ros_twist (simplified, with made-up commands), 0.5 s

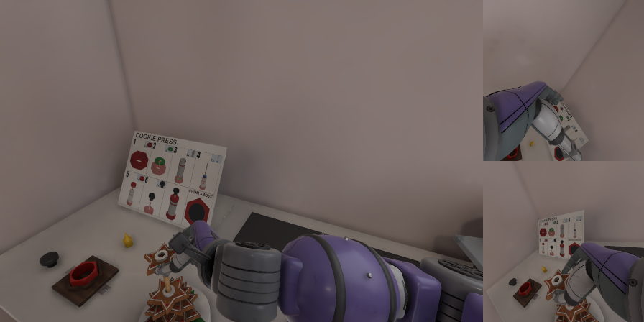R 485 56 209, 27 73 -63, 94 -34 0, 23, tips 16 20 124, 15 71 125, 7 45 65, -10 42 58. L 483 240 594, 52 -76 -40, -83 -56 0, 96, tips 15 12 123, 21 -106 124, 4 -106 125, -13 -107 122. Base. Camera 168 -18 549, 88 -18 -44, -20 -98 0

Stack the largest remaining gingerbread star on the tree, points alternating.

right_twist: {linear: {x: -0.002, y: 0.002, z: -0.016}, angular: {x: 0.00, y: 0.00, z: 0.00}}
right_gripper: {position: 0.008}
right_thumb: {thumb_x: 0.000, thumb_y: 0.000, thumb_z: 0.000}
right_index: {index_x: 0.000, index_y: 0.000, index_z: 0.000}
right_middle: {middle_x: 0.000, middle_y: 0.000, middle_z: 0.000}
right_ring: {ring_x: 0.000, ring_y: 0.000, ring_z: 0.000}
left_twist: {linear: {x: 0.000, y: 0.000, z: 0.000}, angular: {x: 0.00, y: 0.00, z: 0.00}}
left_gripper: {position: 0.096}
left_thumb: {thumb_x: 0.000, thumb_y: 0.000, thumb_z: 0.000}
left_index: {index_x: 0.000, index_y: 0.000, index_z: 0.000}
left_middle: {middle_x: 0.000, middle_y: 0.000, middle_z: 0.000}
left_ring: {ring_x: 0.000, ring_y: 0.000, ring_z: 0.000}
cmd_vel: {linear: {x: 0.000, y: 0.000}, angular: {z: 0.000}}
